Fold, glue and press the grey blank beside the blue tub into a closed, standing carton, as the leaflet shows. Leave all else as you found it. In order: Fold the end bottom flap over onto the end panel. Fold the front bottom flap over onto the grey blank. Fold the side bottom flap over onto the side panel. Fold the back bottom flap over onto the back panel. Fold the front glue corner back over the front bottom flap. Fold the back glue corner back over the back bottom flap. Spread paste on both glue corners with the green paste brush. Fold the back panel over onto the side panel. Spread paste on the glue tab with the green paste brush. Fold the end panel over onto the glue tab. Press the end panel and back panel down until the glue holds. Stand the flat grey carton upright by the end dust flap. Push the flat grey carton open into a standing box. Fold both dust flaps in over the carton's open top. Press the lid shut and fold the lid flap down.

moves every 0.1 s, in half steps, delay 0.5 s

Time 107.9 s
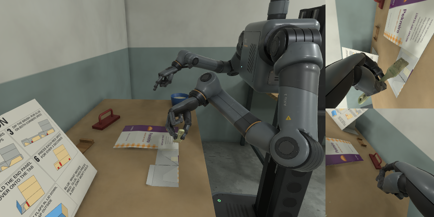C521 R502576518484598493408482464000t535577595i530610621m506540565r487537559e613554562 L511586399492574434599499487007t518466624i525441624m506444624r486457556e583570352

L419500506
L429502505
L493500501
L565498494e541494475
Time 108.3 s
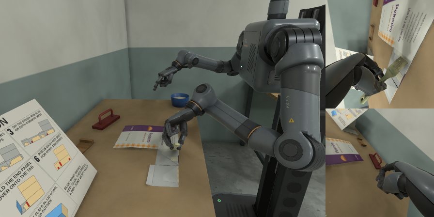C521 R502576518483598493408482464000t535577595i530610621m506540565r487537559e613554562 L507595399492574433599499487007t517467624i525442624m506443624r486457556e584572353

L600498493t501479493i500507498e563490464
L590498494e558492473
L520502497500500500500e513500493
L442502502e462506516
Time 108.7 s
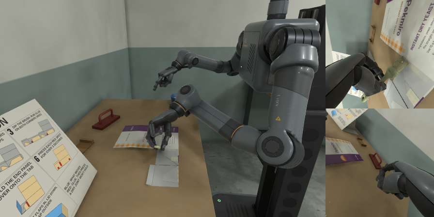C521 R502576518484598493408482464000t535577595i530610621m506540565r487537559e614554562 L495595400492575434599499487007t517467624i525442624m506443624r486457556e577573357

L402502508e435508528
L412502507
L484500500
L561498497
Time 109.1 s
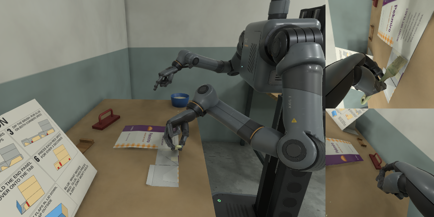C521 R503576518483598493408482464000t535577595i530610621m506540565r487537559e613554562 L511595399491575434599500486007t517466624i525441624m506444624r486457556e586571352

L600498493
L591498493
L518500496
L441502504e457502515
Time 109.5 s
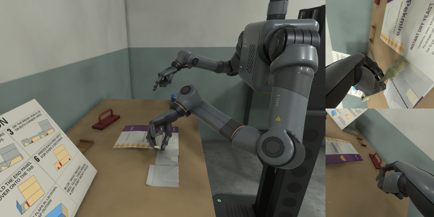C521 R502576518484598493408482464000t535577595i530610621m506540565r487537559e613554562 L495595400492575434599499487007t516466624i525442624m506443624r486457556e577572357

L402502508e430504528
R497502501501500498500 L412502507e438502526
L484500500
L559498496
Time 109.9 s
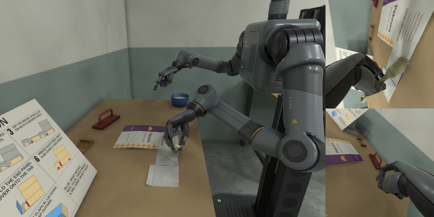C521 R502576518483598493408482464000t535577595i530610621m506540565r487537559e613554562 L511595399491575434599500486007t516466624i525442624m506443624r486457556e587571352

L600498493
L591498493
R498500499 L517500498t503480493
L442502502e457504515
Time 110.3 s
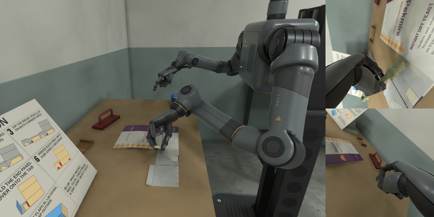C521 R502577518484599494408483464000t535577595i530610621m506540565r487537559e613554562 L495595400492575434599499487007t516466624i525442624m506443624r486457556e577572357

R497502501 L403502506e431504526
L412502507
L486500501
L561498497
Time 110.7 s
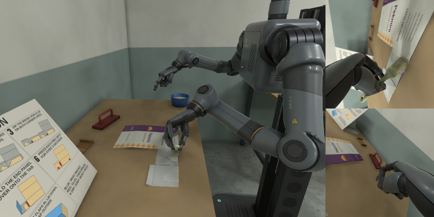C521 R503576518484598494408483464000t535577595i530610621m506540565r487537559e613554562 L510595399491575434599500486007t516466624i525442624m506443624r486457556e587571353

R503498499 L600498493
R501498498 L592498493
L530500496
L463502500e471502507
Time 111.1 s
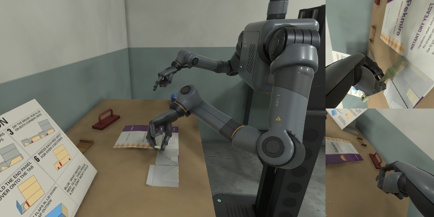C521 R502576518484599494408483464000t535577595i530610621m506540565r487537559e613554562 L495595400492575434599499487007t517466624i525441624m506443624r486457556e577572357

R497502501 L431502506e447504517
L431496506
L457470504
L486446501
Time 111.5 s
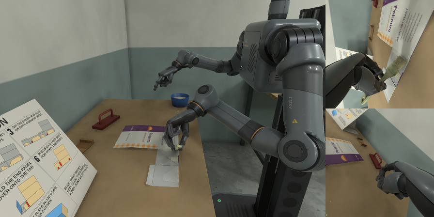C521 R503576518484598494408483464000t535577595i530610621m506540565r487537559e613554562 L511595399491575434599500486007t517466624i525441625m506443624r486457556e588571352

L501444498
R500500500 L501458498
L500478500
hold
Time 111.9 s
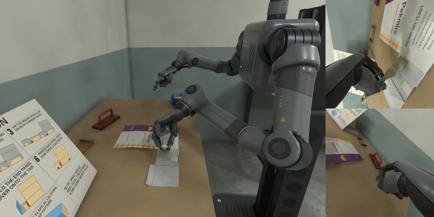C521 R502576518484599494408483464000t535577595i530610621m506540565r487537559e613554562 L498593400492575434599499487007t517466624i525441625m506443624r486457556e578572356

hold
hold
R506500540500506500500 L500484500
R509502580500512500500 L499470506499502502500
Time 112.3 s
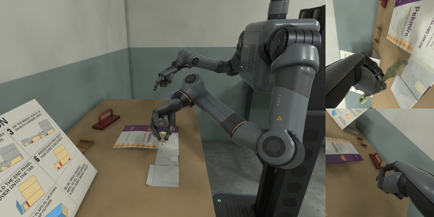C521 R502576518484599494408483464000t535577595i530610621m506540565r487537559e613554562 L498584400491575434599499486007t517466624i525441625m506443624r486457556e575572357

R513504598500514500500 L504472543499516502500
R512504600500514500500 L508484582496530503500
R511504597500514500500 L507492600498536504500t501480493i499508497m500511494e466500525
R510504594500512500500 L506494601498538504500
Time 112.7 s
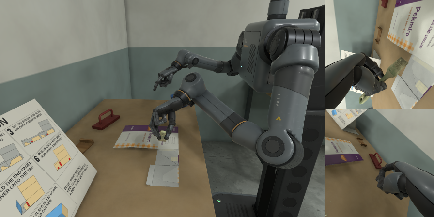C521 R502576521484599494408483465000t535577595i530610621m506540565r487537559e615553562 L498583400491575434599499486007t517466624i525441625m506443624r486457556e575572357

R508502593500512500500 L507494600498538504500
R508502593500514500500 L509492601499536502500
R509502596502514501500 L510492603501538503500
R509504596503514499500 L510492606500538504500e466498538
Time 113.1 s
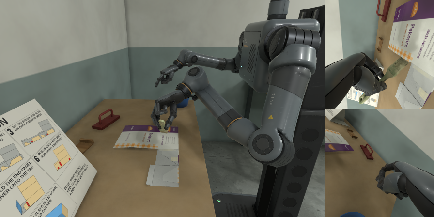C521 R505577542483598495405482475000t535577595i530610621m506540565r487537559e623549563 L499578414478573436595501469007t517466624i525441625m506443624r486457556e569572361

R509504596501514498500 L510492606498538504500e462496541
R508502593500514500500 L509492605499538502500e465496543
R508502593500514500500 L509494605499538502500e469494545
R508502589500512500500 L511492604501536503500e469492545
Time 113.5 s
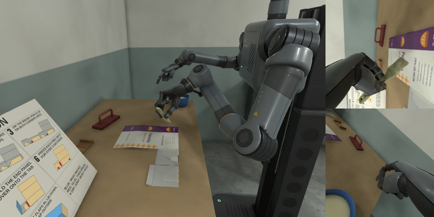C521 R507577560483598497403482483000t535577595i530610621m506540565r487537559e626547564 L500577434461572442585502447007t517466624i525441624m506443624r486457556e564573367

R506500556502508501500 L512492602501536503500
R503500520 L511492604501538503500
R500500500 L511494604499538502500
L512494602499536502500
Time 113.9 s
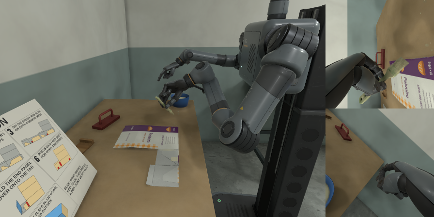C521 R509578583483598499402483495000t535577595i530610621m506540565r487537559e627545565 L502575460443569456564503423007t517466624i525441624m506443624r486457556e555572379

L513492605501536503500
L514492603501536503500
L514492603500536504500e475474550
L514492603501536503500e474470552
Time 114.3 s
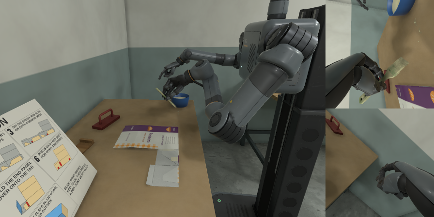C521 R510579591482598500402482498000t535577595i530610621m506540565r487537559e626544565 L504573483432567472541503409007t517466624i525441624m506443624r486457556e549570390

L515492602499536502500
L517492603499536502500t500480493m500511495
L519492604501536503500
L519492604501536503500e477452556
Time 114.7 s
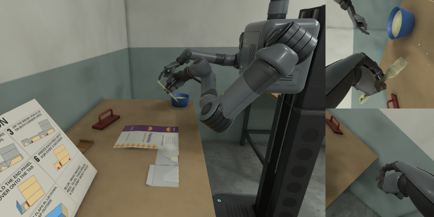C521 R510579591482598500402482498000t535577595i530610621m506540565r487537559e626544565 L507571507424565490516503401007t517466624i525441624m506443624r486457556e544565402

L517492603501536503500e461426554
L515492593500532500500e461414551
L508494557500520500500e476440532
L501498519e491478509
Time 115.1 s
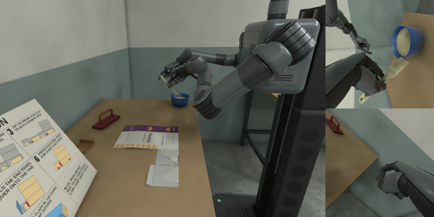C521 R510579590482598500402482498000t535577595i530610621m506540565r487537559e626544565 L511569530423563509490501401007t516466624i525441624m506443624r486457556e540558415

hold
L499498497504502497500
hold
hold
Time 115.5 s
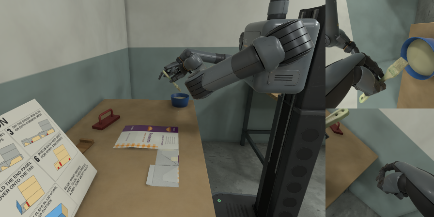C521 R510579591482598500402482498000t535577595i530610621m506540565r487537559e626544565 L515568549425561524469499405007t516466624i525441624m506443624r486457556e534543426

L506538497e496498498
L513576493e510520494
L509592491e522538494
L507584495e526540498
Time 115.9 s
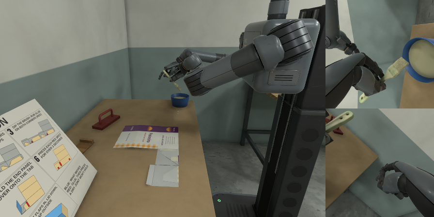C521 R510579590482598500402482498000t535577595i530610621m506540565r487537559e626544565 L515568549426562526468501405007t516466624i525441624m506443624r486457556e533543425

L504554497e518524501
Le506508501
R502500501 L500502500
hold
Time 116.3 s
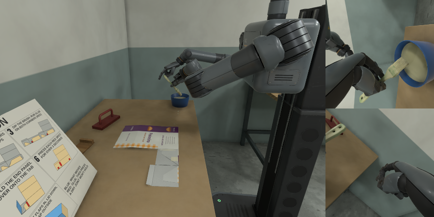C521 R510579590482598500402482498000t535577595i530610621m506540565r487537559e626544565 L517580548426562526468501405007t516466624i525441624m506443624r486457556e535547424

L500498500498500499500
R498498499 L498494499
L497476501
L496458500
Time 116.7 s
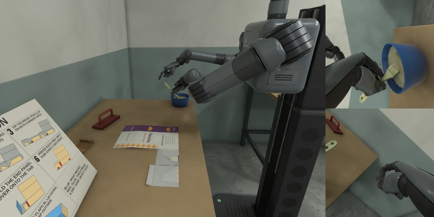C521 R510579591482598500402482498000t535577595i530610621m506540565r487537559e626544565 L517587548426562526468501405007t516466624i525441624m506443624r486457556e538550424

R501500498 L496448500t502481493m500512494
L496446500
L496446503
L496452503
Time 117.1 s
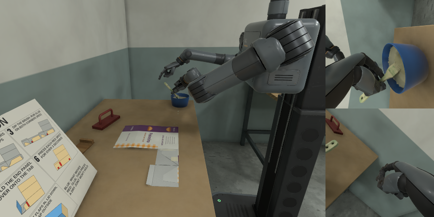C521 R509579591482598500402482498000t535577595i530610621m506540565r487537559e626544565 L517585548426562525468500405007t516466624i525441624m506443624r486457556e537549424

L497470501
L498488499
hold
hold
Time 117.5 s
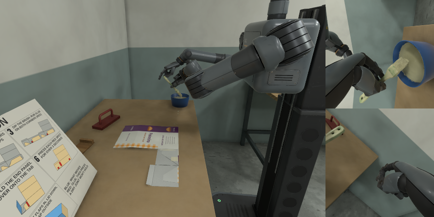C521 R510579590482598500402482498000t535577595i530610621m506540565r487537559e626544565 L516574548426562526467500405007t516466624i525441624m506443624r486457556e533544424

hold
L499500493500498500500
L494502456500486500500
L490504415501472498500
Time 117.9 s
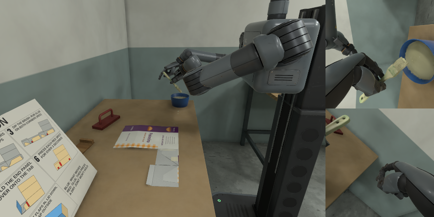C521 R510579590482598500402482498000t535577595i530610621m506540565r487537559e626544565 L516570548426562526468500405007t516466624i525441624m506443624r486457556e532543425

L488506393502466496500
L489504391502466496500
L489506391501464498500
L490506394499464497500
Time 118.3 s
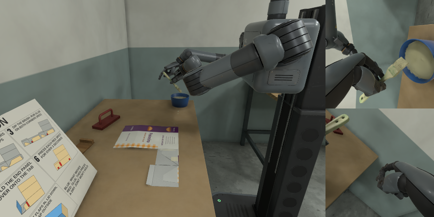C521 R510579591482598500402482498000t535577595i530610621m506540565r487537559e626544565 L515570545425562522471500404007t516466624i525441624m506443624r486457556e532544422

L490506392499464497500e508522439
R502500501 L490506392500464496500e510520440
L493506391502464496500e514520441
R498498499 L491504390501462498500
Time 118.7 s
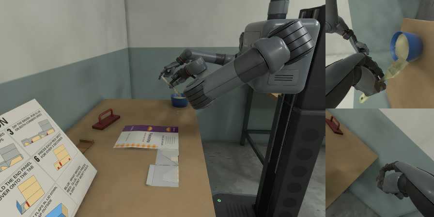C521 R510579590482598500402482498000t535577595i530610621m506540565r487537559e626544565 L512572521423564505496503400007t516466624i525441624m506443624r486457556e532552407

R498498499 L493504391499462497500
L492506393499464497500
L493506391499464497500
L496506391500462496500e527508442
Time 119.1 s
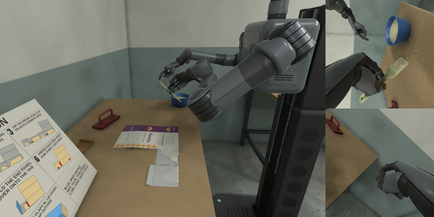C521 R510579591482598500402482498000t535577595i530610621m506540565r487537559e626544565 L510573497426566487521504402007t516466624i525441624m506443624r486457556e535557393

L497506389500462496500e527506442
L495506392499462497500e531506444
L496504391499462497500e534504441
L498504392500462496500e537498440
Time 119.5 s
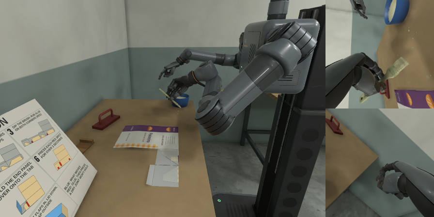C521 R509579591482598500402482498000t535577595i530610621m506540565r487537559e626544565 L508574474434568469546504411007t516466624i525441624m506443624r486457556e540561380

L497506389500460496500e540496440
L499506390499460497500e541494442
L499506390499460497500e546496445
L498504392502462496500e566510454
